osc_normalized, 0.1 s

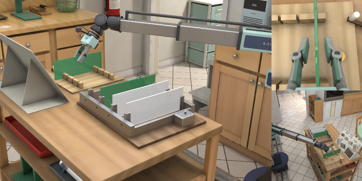R 817 -794 96, 67 0 -74, 1 -100 0, 30. Base. Camera 1719 788 688, -58 -71 -39, -78 63 1

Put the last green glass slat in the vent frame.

[0.000, 0.000, 0.000, 0.000, 0.000, 0.000, 0.38, 0.000, 0.000, 0.000]
